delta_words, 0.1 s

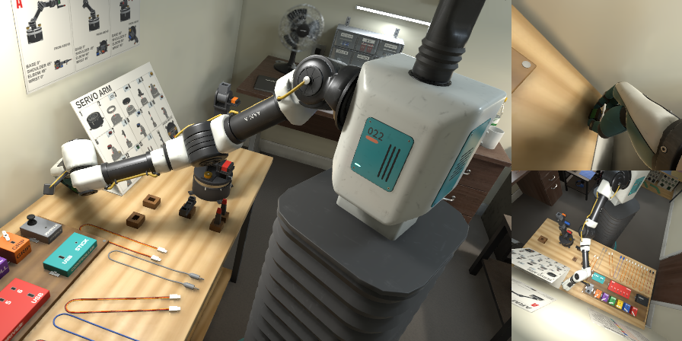R -406 743 898, 19 92 35, -90 2 43, 9, tips 15 30 124, 15 64 125, 7 44 66, -10 41 59, -21 41 54. Base. Camera 758, 10 55 83, 99 -17 0

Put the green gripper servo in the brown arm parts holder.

R up 5 away 1 close 9t501505499i500495499m500500500r500500500l500500500 B500500500
